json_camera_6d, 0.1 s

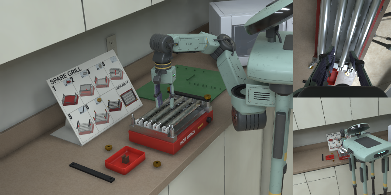R 75 19 1695, 8 91 42, 92 10 -38, 40. Base. Camera 894, -7 -90 -42
{"arm": {"position": [0.075, 0.019, 1.695], "rotation": [0.381, -0.414, 0.827, 0.922, 0.097, -0.376], "gripper": 0.040}, "base": [0.000, 0.000, 0.000]}

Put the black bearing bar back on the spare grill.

{"arm": {"position": [0.031, 0.036, 1.666], "rotation": [0.198, -0.426, 0.883, 0.978, 0.023, -0.208], "gripper": 0.040}, "base": [0.000, 0.000, 0.000]}
